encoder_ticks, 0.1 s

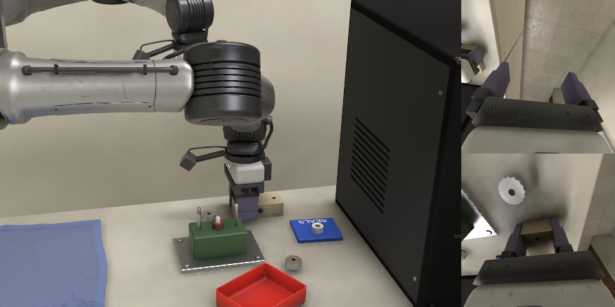R joints 93 14 -120 92 93 -60 77, 509 -32 16, 0 0 -100, 1 100 0, 44. L joints 90 45 -91 118 89 -88 73, 450 175 161, 0 0 -100, 0 100 0, 94. Torso joints 387. Camera 223 -1149 650, 21 89 -42, 97 -22 1
3107,2208,677,3089,3102,1363,2918,44,3068,2562,1007,3395,3059,1041,2883,94,387

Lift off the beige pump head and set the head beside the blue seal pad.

3107,2209,677,3090,3101,1363,2919,58,3067,2562,1007,3395,3059,1041,2883,94,387
